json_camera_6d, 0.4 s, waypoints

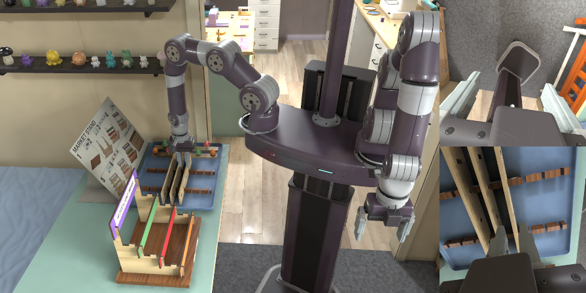R -148 67 1523, 4 82 58, 99 3 -11, 20. L 403 222 934, 4 81 59, -100 -2 9, 94. Base. Camera 1054, -4 -81 -59
{"right": {"position": [-0.148, 0.067, 1.523], "rotation": [0.102, -0.578, 0.809, 0.994, 0.028, -0.106], "gripper": 0.020}, "left": {"position": [0.403, 0.222, 0.934], "rotation": [-0.087, 0.587, -0.805, -0.995, -0.020, 0.093], "gripper": 0.094}, "base": [0.000, 0.000, 0.000]}

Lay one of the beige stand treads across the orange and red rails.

{"right": {"position": [-0.147, 0.102, 1.549], "rotation": [0.102, -0.585, 0.805, 0.994, 0.029, -0.105], "gripper": 0.020}, "left": {"position": [0.403, 0.222, 0.934], "rotation": [-0.087, 0.587, -0.805, -0.995, -0.019, 0.094], "gripper": 0.094}, "base": [0.000, 0.000, 0.000]}
